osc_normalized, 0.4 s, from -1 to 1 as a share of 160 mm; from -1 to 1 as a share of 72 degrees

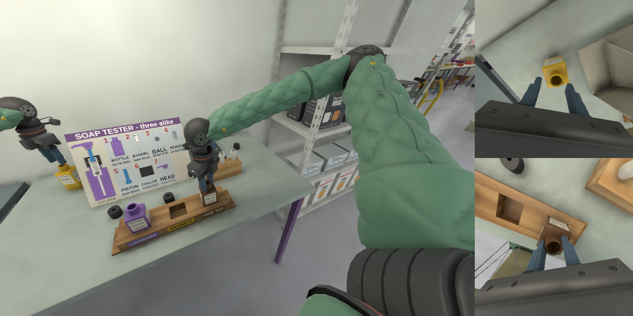R 567 -123 124, 0 0 -100, 61 -79 0, 30. L 945 400 151, 0 0 -100, -64 -77 0, 47. Base. Camera 143 -37 540, 73 -36 -58, -44 -90 1

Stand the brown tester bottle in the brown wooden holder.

[-0.006, -0.003, -0.002, 0.000, 0.000, 0.000, 0.11, -0.012, -0.029, -0.183, 0.000, 0.000, 0.000, 0.15, 0.000, 0.000, 0.000]
